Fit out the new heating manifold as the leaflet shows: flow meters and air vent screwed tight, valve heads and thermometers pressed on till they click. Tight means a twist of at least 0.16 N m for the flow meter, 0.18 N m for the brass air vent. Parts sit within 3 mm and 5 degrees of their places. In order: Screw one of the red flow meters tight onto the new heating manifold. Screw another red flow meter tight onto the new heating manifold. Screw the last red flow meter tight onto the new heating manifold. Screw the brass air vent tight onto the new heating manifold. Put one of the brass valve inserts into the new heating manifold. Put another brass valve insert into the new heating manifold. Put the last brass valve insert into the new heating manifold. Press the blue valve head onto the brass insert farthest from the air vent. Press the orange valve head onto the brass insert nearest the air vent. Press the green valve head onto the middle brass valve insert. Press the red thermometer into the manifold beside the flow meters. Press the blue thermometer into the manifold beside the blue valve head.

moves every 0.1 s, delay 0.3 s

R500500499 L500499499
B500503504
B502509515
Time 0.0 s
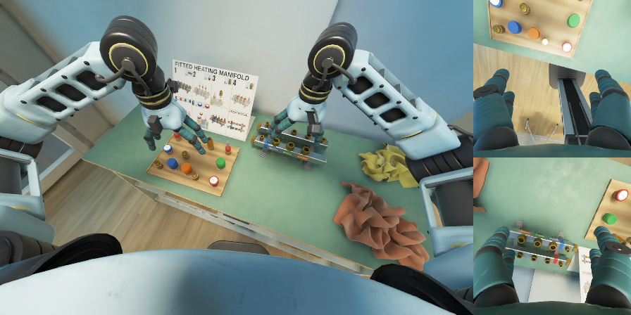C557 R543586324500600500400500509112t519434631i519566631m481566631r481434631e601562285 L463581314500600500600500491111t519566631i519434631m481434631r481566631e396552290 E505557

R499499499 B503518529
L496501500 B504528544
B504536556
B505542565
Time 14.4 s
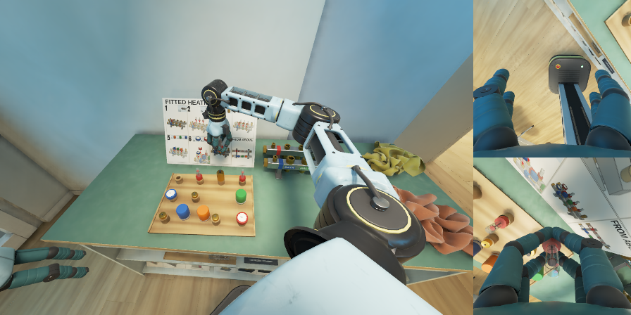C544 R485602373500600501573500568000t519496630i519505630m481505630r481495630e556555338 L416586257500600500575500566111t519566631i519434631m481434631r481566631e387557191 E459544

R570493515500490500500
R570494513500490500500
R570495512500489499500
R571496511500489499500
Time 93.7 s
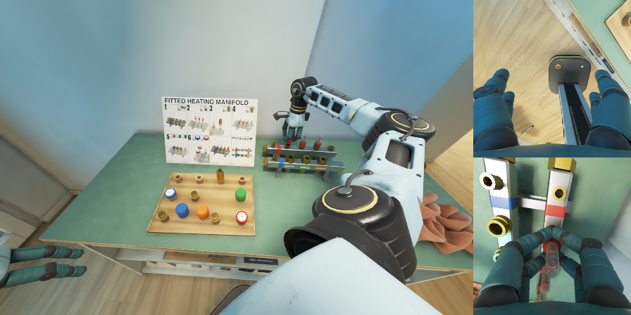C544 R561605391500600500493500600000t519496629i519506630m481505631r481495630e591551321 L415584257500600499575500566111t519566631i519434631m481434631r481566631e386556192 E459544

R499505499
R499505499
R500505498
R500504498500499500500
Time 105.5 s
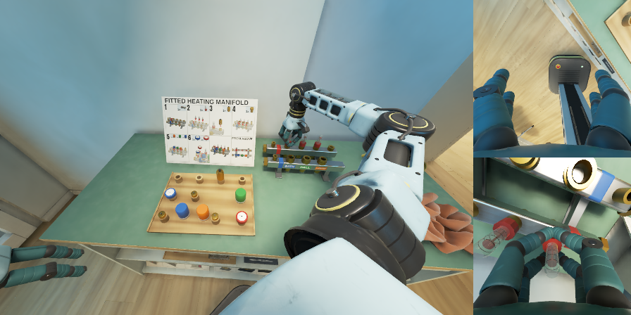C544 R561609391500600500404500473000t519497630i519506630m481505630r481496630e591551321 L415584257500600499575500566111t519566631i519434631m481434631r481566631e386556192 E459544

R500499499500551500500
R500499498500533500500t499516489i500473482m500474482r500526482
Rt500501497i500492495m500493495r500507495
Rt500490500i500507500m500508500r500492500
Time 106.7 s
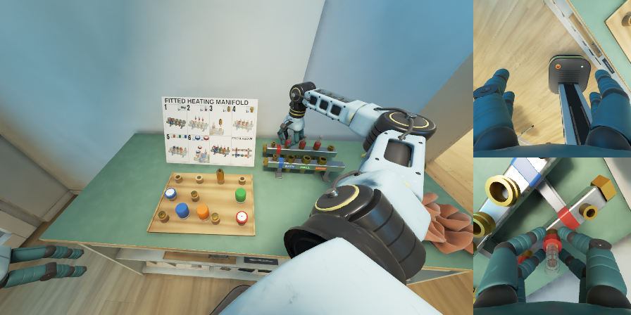C544 R561609391500600500431500573014t518485631i519515631m481515631r481485631e591551321 L415584257500600500575500566111t519566631i519434631m481434631r481566631e386556192 E459544

R500499498500488500500
R500499498500488500500
R500499499500485500500
R500499499500469500500
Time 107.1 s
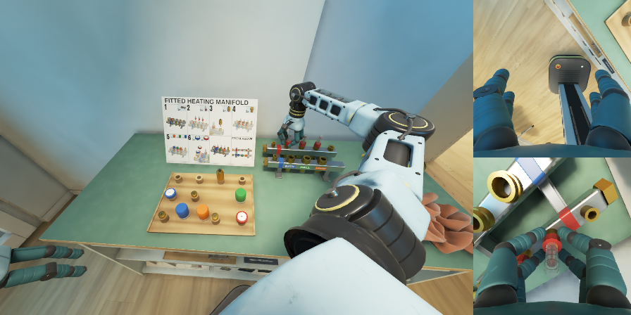C544 R561609391500600499427500568015t518485631i519515631m481515631r481485631e591551321 L415584257500600499575500566111t519566631i519434631m481434631r481566631e386556192 E459544

R500499499501450500500
R500499498501435500500
R500498498500428500500
R500499498500426500500
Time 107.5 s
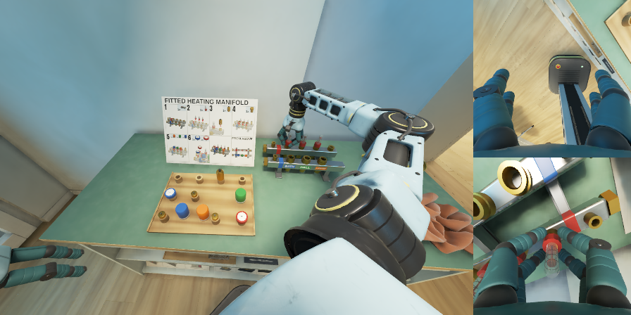C544 R561609391500600499412500548014t518485631i519515631m481515631r481485631e590551321 L415584257500600499575500566111t519566631i519434631m481434631r481566631e386556192 E459544

R500499499500425500500
R500499499500425500500
R500499499500425500500
R500499498500425500500
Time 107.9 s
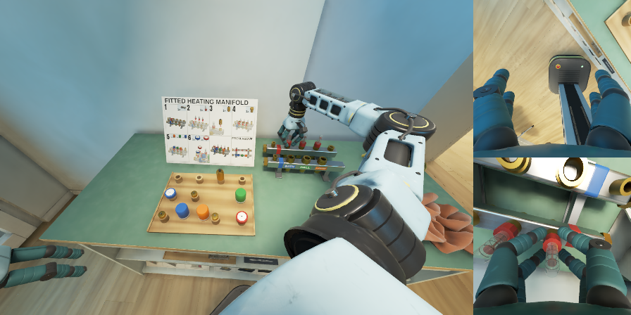C544 R561609391500600500404500474014t518485631i519515631m481515631r481485631e591551321 L415584257500600499575500566111t519566631i519434631m481434631r481566631e386556192 E459544

R500499498500425500500
R500499498500425500500
R500499498500425500500
R500499499500424500500
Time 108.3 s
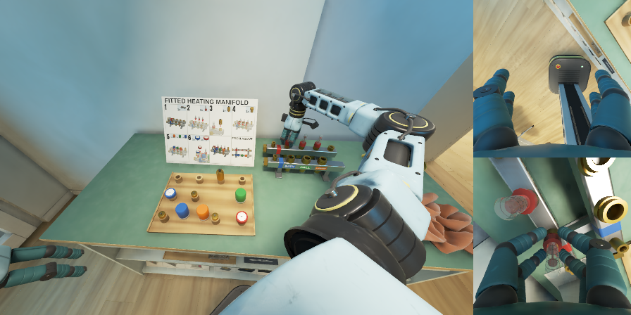C544 R561609391500600500453500412014t518485631i519515631m481515631r481485631e591551321 L415584257500600499575500566111t519566631i519434631m481434631r481566631e386556192 E459544

R500499499500424500500
R500499499500425500500
R500499498500425501500
R500499498500425501500
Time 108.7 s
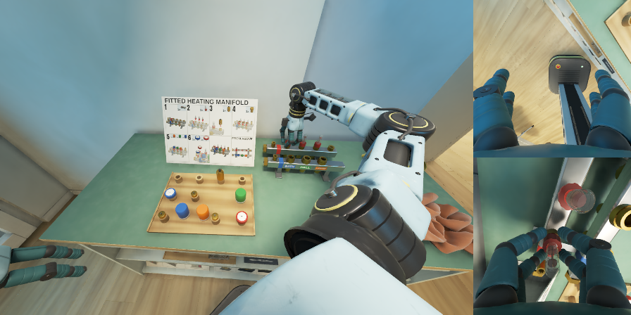C544 R561609391500600500523500403014t518485631i519515631m481515631r481485631e591551321 L415584257500600499575500566111t519566631i519434631m481434631r481566631e386556192 E459544

R500499498500425501500
R500499499500425500500
R500499499500424500500
R500499499500424500500
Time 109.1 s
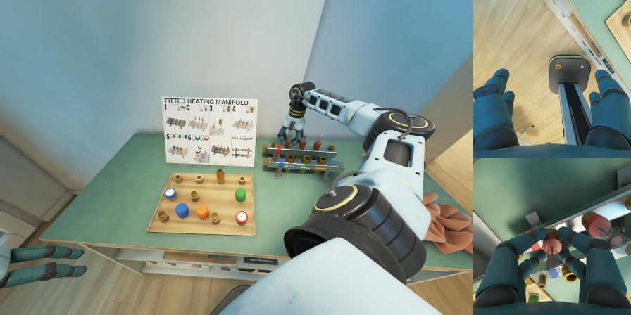C544 R561609391500600499587500451014t518485631i519515631m481515631r481485631e591551321 L415584257500600499575500566111t519566631i519434631m481434631r481566631e386556192 E459544

R500499498500424501500
R500499498500425501500
R500499498500425501500
R500499499500425500500
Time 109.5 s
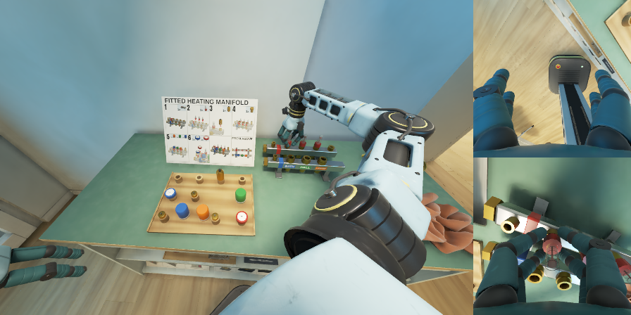C544 R561609391500600500591500540014t518485631i519515631m481515631r481485631e590551321 L415584257500600499575500566111t519566631i519434631m481434631r481566631e386556192 E459544

R500499499500427500500t500504500i500495500m500495500r500505500
R500499499500436500500
R500499498500449500500t500504500r500505500
R500499498500467500500t500504500i500495500m500495500r500505500
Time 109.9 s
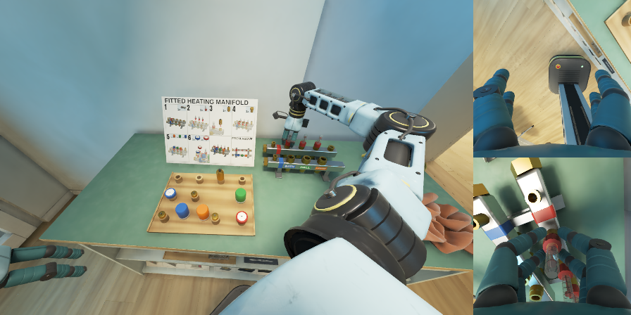C544 R561609391500600500533500594014t518486631i519515631m481515631r481485631e591551321 L415584257500600499575500566111t519566631i519434631m481434631r481566631e386556192 E459544

Rt500504500i500495500m500495500r500505500
Rt500504500i500495500r500506500
Rt500504500i500495500m500495500
R500499499t500505498i500491496m500491496r500510496
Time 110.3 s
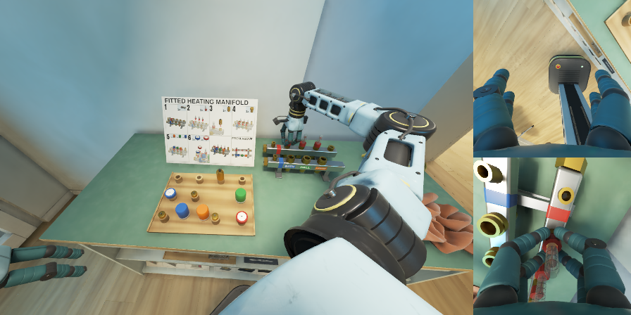C544 R561609391500600500482500598004t518490631i519510631m481510631r481490631e591551321 L415584257500600499575500566111t519566631i519434631m481434631r481566631e386556192 E459544

Rt500515492i500476486m500476486r500525485
R500499499500502500500t500524485i500464474m500464474r500537473
R500499499500511500500t500525484i500463471m500463471r500538470
R500498498500524500500
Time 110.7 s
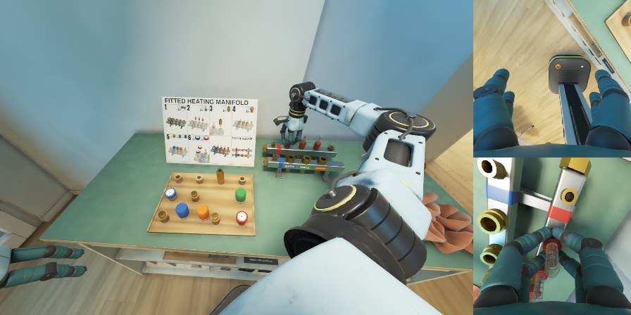C544 R561609391500600500477500597000t518493631i519507632m481507631r481493632e591551321 L415584257500600499575500566111t519566631i519434631m481434631r481566631e386556192 E459544

R500498498500543500500m500465473
R500498498501558500500
R500498498501568500500
R500498498501573500500
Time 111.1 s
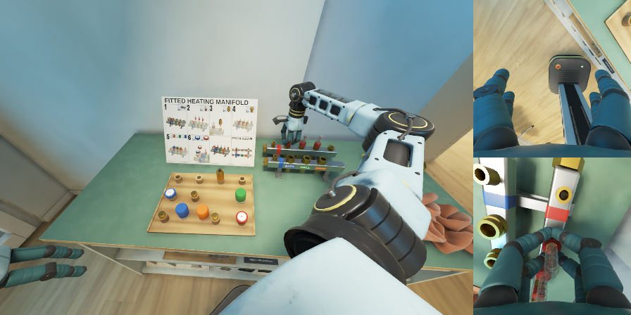C544 R561609391500600499491501600000t519495630i519505631m481504630r481495631e590551321 L415584257500600499575500566111t519566631i519434631m481434631r481566631e386556192 E459544

R500498498500575500500
R500498499500575500500
R500498499500575500500
R500498499501575499500
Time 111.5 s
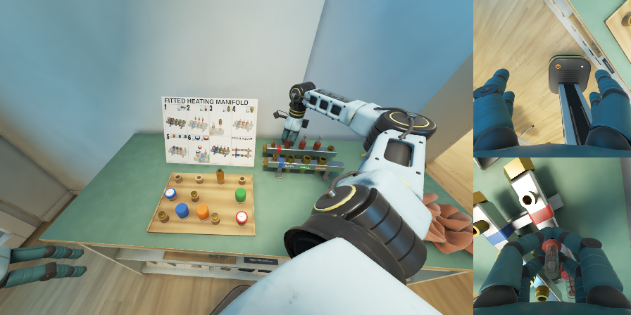C544 R561609391500600500559500580000t519495630i519505631m481504630r481495631e591551320 L415584257500600499575500566111t519566631i519434631m481434631r481566631e386556192 E459544

R500498499501576499500
R500498499501576499500
R500498499500576500500
R500498499500575500500
